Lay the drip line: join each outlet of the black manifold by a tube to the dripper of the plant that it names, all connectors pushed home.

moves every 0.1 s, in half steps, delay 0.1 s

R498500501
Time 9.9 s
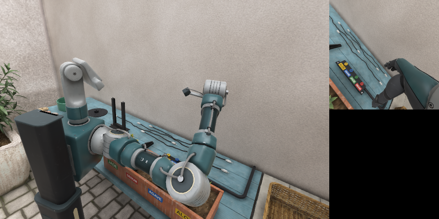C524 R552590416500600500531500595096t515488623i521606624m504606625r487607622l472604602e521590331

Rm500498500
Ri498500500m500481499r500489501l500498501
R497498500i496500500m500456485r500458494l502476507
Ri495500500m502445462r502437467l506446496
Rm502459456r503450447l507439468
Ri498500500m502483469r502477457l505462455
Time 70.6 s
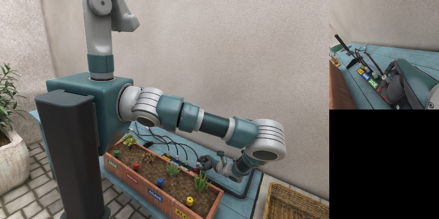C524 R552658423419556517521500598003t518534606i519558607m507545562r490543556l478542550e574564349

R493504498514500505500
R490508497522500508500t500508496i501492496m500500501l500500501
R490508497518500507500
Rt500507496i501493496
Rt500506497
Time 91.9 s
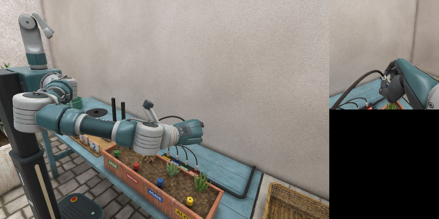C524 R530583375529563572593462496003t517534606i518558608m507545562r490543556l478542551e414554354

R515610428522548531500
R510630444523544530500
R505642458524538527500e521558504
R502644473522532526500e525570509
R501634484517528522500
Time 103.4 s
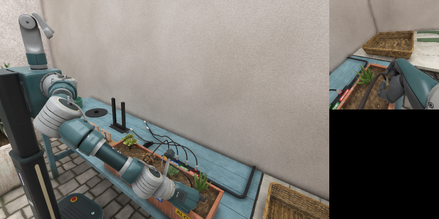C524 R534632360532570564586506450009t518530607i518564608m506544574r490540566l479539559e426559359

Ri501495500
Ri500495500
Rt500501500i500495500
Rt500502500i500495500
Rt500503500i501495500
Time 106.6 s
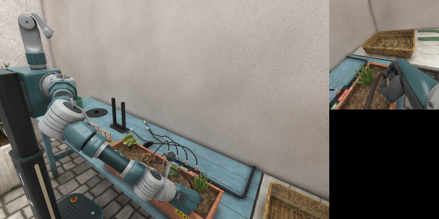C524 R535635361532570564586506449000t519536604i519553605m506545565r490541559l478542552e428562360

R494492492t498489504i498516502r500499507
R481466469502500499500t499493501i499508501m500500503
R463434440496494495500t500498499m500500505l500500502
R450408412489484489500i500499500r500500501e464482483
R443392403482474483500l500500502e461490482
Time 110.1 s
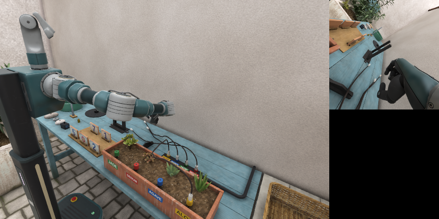C524 R483630498495588548417470546014t517526606i517567608m506544574r490540566l478539560e467565403

R465558654516474478500e538528637
R465560651516476478500
R465562651517478477500
R463570648518480474500
R461572646518482474500
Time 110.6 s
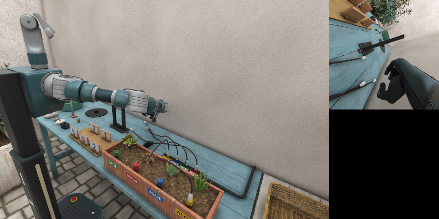C524 R474647539499580559404483523014t517526606i517567608m506544574r490540566l478539560e472575439

R463578635519484473500
R466582620521486471500
R475578588517492477500
R485564552507498487500
R493542521504500495500
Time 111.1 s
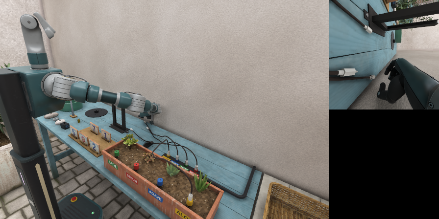C524 R467665566507571570401499511014t517526606i517567608m506544574r490540566l478539560e462591466

hold
R499502498
hold
hold
hold
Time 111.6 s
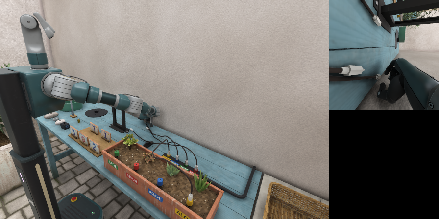C524 R466669567507570571401500511014t517526606i517567608m506544574r490540566l478539560e460593468

hold
R496498495
R498498494
hold
hold
hold
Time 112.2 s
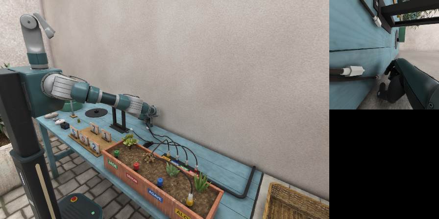C524 R466669567507570571401500511014t517526606i517567608m506544574r490540566l478539560e460593467

R497510500t500499500i500501500
R497520500
R496524501
R497518500
R497514500
R496510498
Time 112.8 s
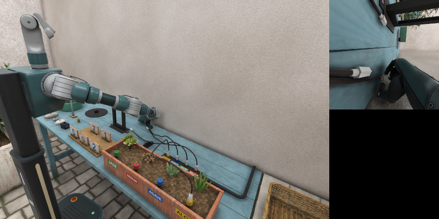C524 R466675567507570571401499511016t518526606i517568608m506544574r490540566l478539560e457596470

hold
hold
R499500498t500502500i500497500
R499502498t500505500i500495500
hold
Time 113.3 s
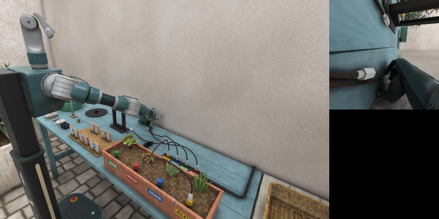C524 R466675567507570571401499511013t517527606i517566608m506544574r490540566l478539560e457597470

Ri500495500
Ri500495500
R499502498499500498500t500497500i501495500
Rt501505498i502493497m500500499r500500499l501500499
Rt502515493i503487492m500500497r500500497l501500497
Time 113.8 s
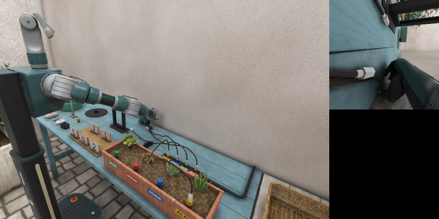C524 R466675567507571570401500511009t517529606i518561607m506544574r490540566l479539559e457597471

Rt503523489i504481488
Rt502519491m500500497r500500497l501500497
Rt502516493i503481489m500500497r500500497l501500498
Ri504483490m500500497r500500497l500500498
Rt502514493i504483490m500500497r500500497l500500498
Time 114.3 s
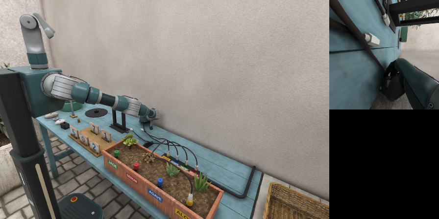C524 R467675567508571570401500511000t519540604i520551604m506545565r490540561l479539555e457597471

Rt501516491i503484491m500501498r500500497l500500498
Rt501518489i503486491m500500498l500501498
Ri503485490r500501498l500501498
Rt502519488i504484489
Rl500501499
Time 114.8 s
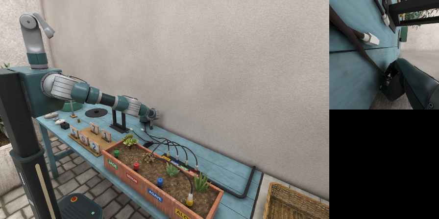C524 R467675567508571570401500511000t519541604i520551605m506545562r491540558l479540552e457597471

Rt502519487i504483488r499501499l500501499
hold
Rt502520487r499501499l500501499
Rr500502499
hold
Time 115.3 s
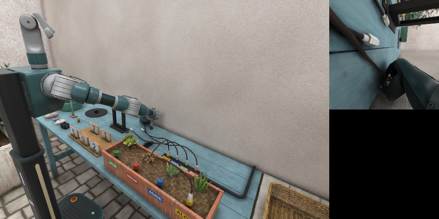C524 R467675567508571570401500511000t519541605i520551606m506545562r490542556l478542551e457597471

R493498498500496500500t502520486i504482487
R489494493500492500500
R484492482500484500500
R481492472500478500500t502518488i504484489r500501499
R481496466500474500500t501515490i503487491
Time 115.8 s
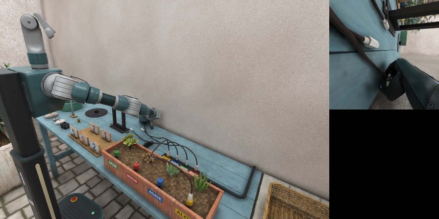C524 R464674564500571571400500501000t519541606i519550607m506545562r490543556l478542551e458596470

R483500468500476500500
R486502475499482498500t501516490i503486491
R491502485499490498500
R492500493500494500500
Ri503486490
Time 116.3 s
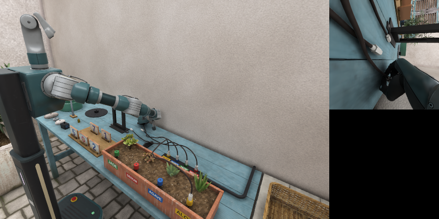C524 R462675559491571570401500487000t519541606i519550607m506545562r490544555l478542551e458596470

hold
hold
R496498498t501514491i503488492m500500501r500499501l500500501
Rt499503497i500500497m500498503r500499502l501498502
Rt498488500i498515500m500500506r500499505l500499504
Rt498482500i497521501m500499510r500498509l500498505
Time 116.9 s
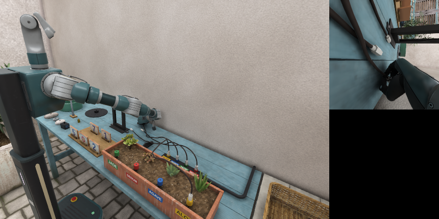C524 R461675559490571570401500486000t518539606i519554606m506544564r490542558l478540553e458596470

Rt499483501m500500510l500499504
Rt499488502
Rt500496500l501500502
Rr500500501
Rt500501499l500500502
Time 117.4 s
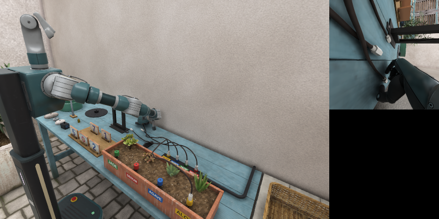C524 R461675559490571570401500486022t517521607i517572608m506544574r490541566l479539558e458596470

Rl500500502
hold
hold
R496492498
R496482498
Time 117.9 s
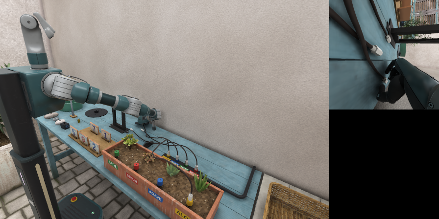C524 R461674559490571570401500486021t517522607i517572608m506544574r490541566l479539559e458596469

R499474498
R496472498
R497480500
R497490500
hold
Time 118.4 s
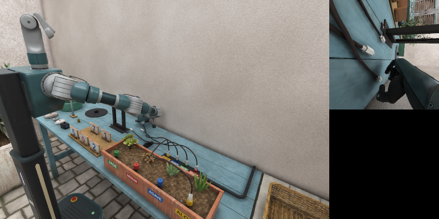C524 R461670559490571570401500486021t517522607i517572608m506544574r490541566l479539559e460593467

R496498498
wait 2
R498508504t500503500i500497500
R498516507t500502499i501497499
R495520506t501510497i502490496m500500498r500500498l500500498
R497518502t500503500i500497500m499500500r500499500l501500500
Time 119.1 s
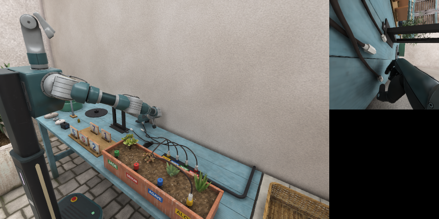C524 R461673560490571570401500486015t517525606i518567607m506544574r490541566l478539559e458595470

R497514500t500505499i500494498m500500499r500500499l500500499
R498510497t499497502i499503502m500500501r500500501l500500501
Rt500501500i500498500
Rt500498501i499503502
Ri500502501
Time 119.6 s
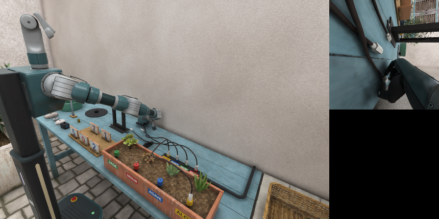C524 R461675560490571570401500486011t517528606i518565607m506544574r490540566l478539559e456597472

hold
Rt500503500i500497500
R496500498t501505500i501495500
R497502500
Ri501495500
R498500497t500502500i500495500
